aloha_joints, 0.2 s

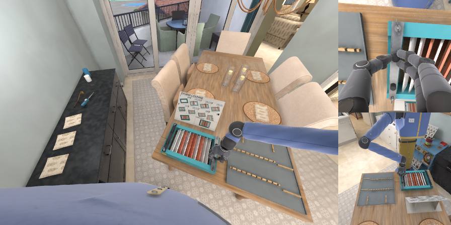R joints 75 41 -115 116 -63 -25 73, 536 -196 94, -1 0 -100, 2 100 0, 10, tips 0 -17 177, 15 15 178, -15 15 178. Torso joints 928. Base. Camera 130 20 975, 61 23 -76, 35 -94 -1
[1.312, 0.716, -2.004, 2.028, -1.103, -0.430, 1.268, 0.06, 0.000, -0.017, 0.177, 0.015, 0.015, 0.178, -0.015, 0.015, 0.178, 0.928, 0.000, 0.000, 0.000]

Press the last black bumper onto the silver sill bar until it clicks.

[1.304, 0.714, -2.005, 2.018, -1.096, -0.434, 1.260, 0.00, 0.000, 0.000, 0.169, 0.015, 0.001, 0.172, -0.015, 0.002, 0.172, 0.928, 0.000, 0.000, 0.000]
